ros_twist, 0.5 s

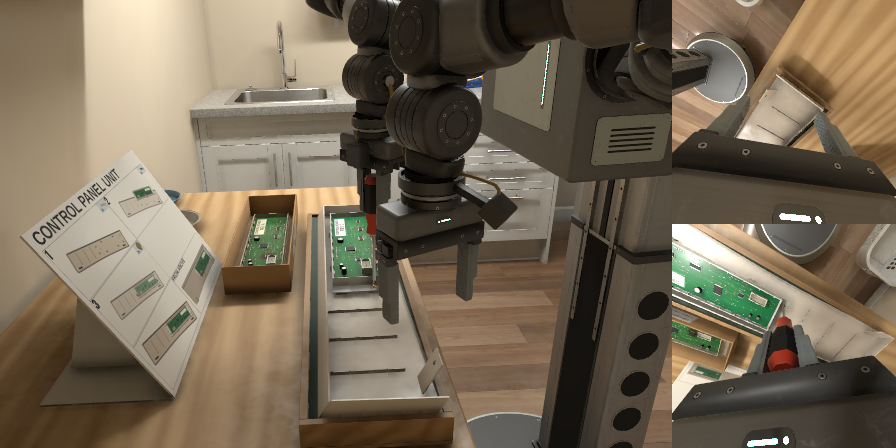R 404 62 204, -1 0 -100, -56 83 0, 28. L 401 363 200, -1 1 -100, 95 31 -1, 91. Base. Camera 567 871 516, -11 -92 -38, -99 13 -3

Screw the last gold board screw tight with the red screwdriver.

right_twist: {linear: {x: 0.002, y: -0.002, z: 0.006}, angular: {x: 0.02, y: 0.01, z: 1.68}}
right_gripper: {position: 0.000}
left_twist: {linear: {x: 0.000, y: 0.000, z: 0.000}, angular: {x: 0.00, y: 0.00, z: 0.00}}
left_gripper: {position: 0.091}
cmd_vel: {linear: {x: 0.000, y: 0.000}, angular: {z: 0.000}}
